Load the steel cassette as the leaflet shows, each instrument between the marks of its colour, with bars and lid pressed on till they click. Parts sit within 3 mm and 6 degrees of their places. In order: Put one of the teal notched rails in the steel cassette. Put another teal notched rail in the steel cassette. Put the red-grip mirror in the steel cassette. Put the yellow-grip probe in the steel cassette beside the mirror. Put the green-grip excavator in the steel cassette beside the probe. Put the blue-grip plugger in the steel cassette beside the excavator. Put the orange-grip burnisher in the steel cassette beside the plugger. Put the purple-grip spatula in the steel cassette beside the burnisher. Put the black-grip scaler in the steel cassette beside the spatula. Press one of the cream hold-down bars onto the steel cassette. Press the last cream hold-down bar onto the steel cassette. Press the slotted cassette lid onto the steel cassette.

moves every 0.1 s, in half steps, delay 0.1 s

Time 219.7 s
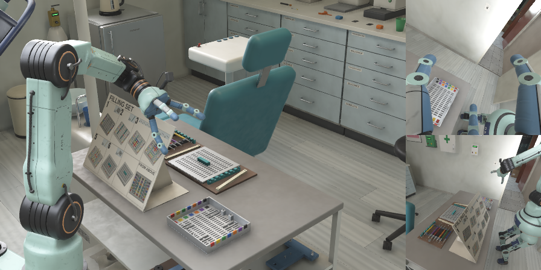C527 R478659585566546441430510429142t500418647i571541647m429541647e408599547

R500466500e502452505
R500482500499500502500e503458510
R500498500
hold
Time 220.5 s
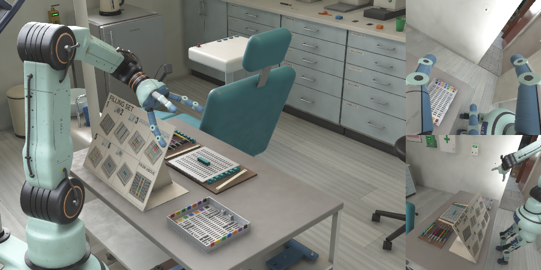C527 R478654584566546441430509429142t500418647i571541647m429541647e408589549

R495502507512504498500t500512500i490494500m510494500
R488502508521508495500t500511500i490495500m509495500
R486502509528510494500t500508499i491495499m509495499
R484504513532512495500t500506500i491495500m509495500
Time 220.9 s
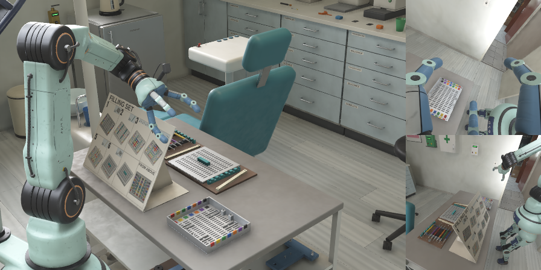C527 R476655586565551443427519434122t500431647i560535647m440535647e408589548

R483504515535514494500t500505500i491494500m509495500
R483504515536516495500t500506500i490494500m510494500
R482504514536516495500t500507500i490494500m510494500
R482504512534516496500t500508500i490494500m510494500
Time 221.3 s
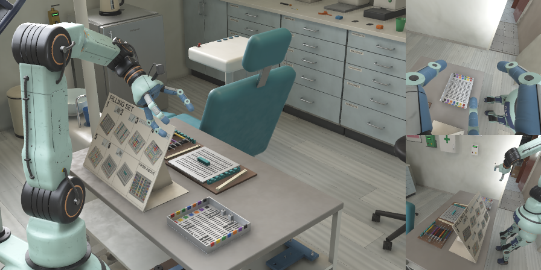C527 R472657589561563452422538450099t500438647i548528647m452528647e406588544

R484504513533518498500t500508500i490494500m510494500
R483504515535518499500t500508500i490494500m510494500
R483506515535518499500t500508500i489494500m510494500
R482506512532520500500t500508500i489494500m511494500
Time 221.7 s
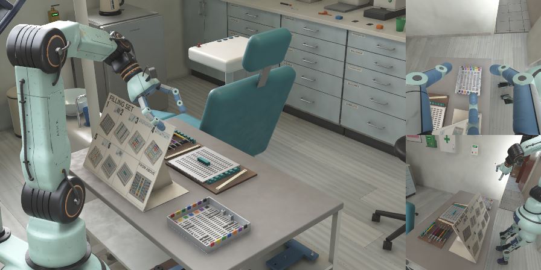C527 R468658593557573461418550472074t500449647i536521647m464521647e405588539

R482504512532522500500t500512500i489494500m511494500
R483504515534522501500t500512500i495497500m505497500
R483506515533522502500t500512500i495497500m505497500
R482506512531522504500t500512500
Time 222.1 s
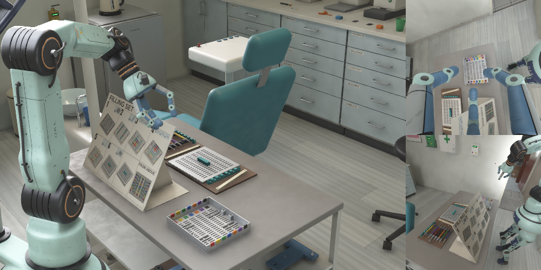C527 R464659596551581472415553499049t500462647i526515647m474515647e403588535

R482506512531522504500t500504499i493496498m507496498
R484506513531524504500t500513495i482489491m519489491
R484504513530524505500t500504499i496498498m505497498
R483504515529524507500t500510497i491495496m509495496
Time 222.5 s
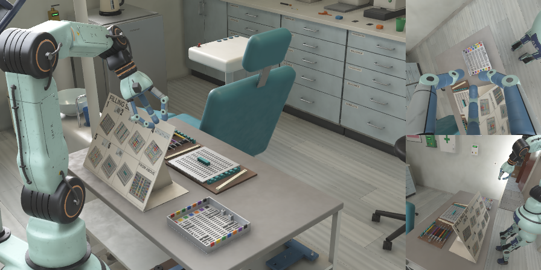C527 R460661599545588483416548527021t500475644i513507642m486508642e402588532

R482506512529524507500t500497503i510506505m490506505
R482506512529524507500
R482506512529524509500
R483506515529526509500
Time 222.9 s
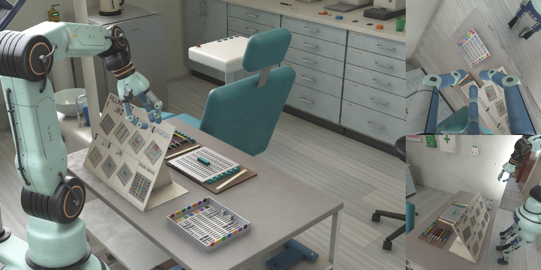C527 R456662603538592496421535551032t500474647i520512646m480512646e400588528

R483506515526526510500i502501500m498501500
R484506513525526512500
R484506513525526512500
R482506512527526513500
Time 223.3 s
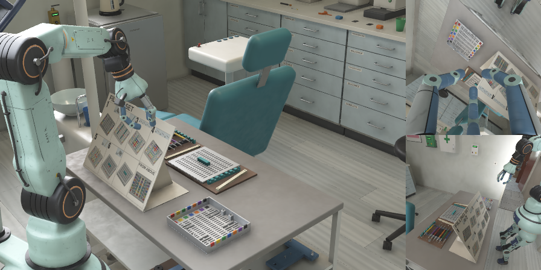C527 R452664606530595508432516571037t500474647i523513647m477513647e398588525

R482506512526526515500
R482506512524524516500
R484506513522524515500
R487506512520522514500
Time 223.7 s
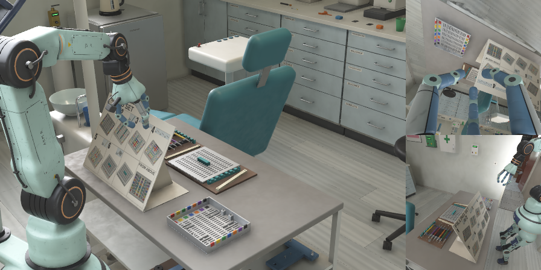C527 R448665609523595520447495584037t500474647i523513647m477513647e395589521

R487504510516518513500
R493502506512512509500
R497502503507506505500
R497502503503504503500
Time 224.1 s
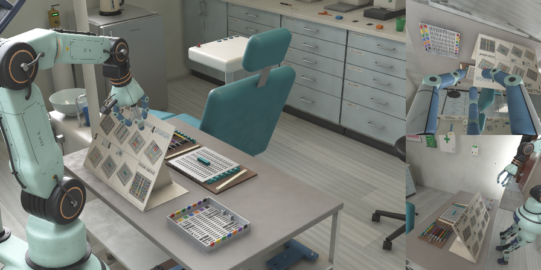C527 R446666611518594528458481589037t500474647i523513647m477513647e393589520

hold
R497500501502500501500
hold
hold
